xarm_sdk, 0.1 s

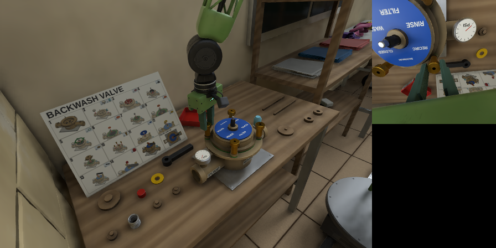R 887 37 138, 0 0 -100, 68 73 0, 26. Base. Camera 911 567 529, 7 -82 -57, -99 -1 -11
arm.set_servo_cartesian([887.2, 37.4, 138.3, -179.9, 0.2, 137.0])
arm.set_gripper_position(210)
base.move(0.0, 0.0, 0.0)

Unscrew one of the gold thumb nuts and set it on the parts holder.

arm.set_servo_cartesian([887.2, 37.3, 137.2, -179.8, -0.3, 157.5])
arm.set_gripper_position(162)
base.move(0.0, 0.1, 0.0)
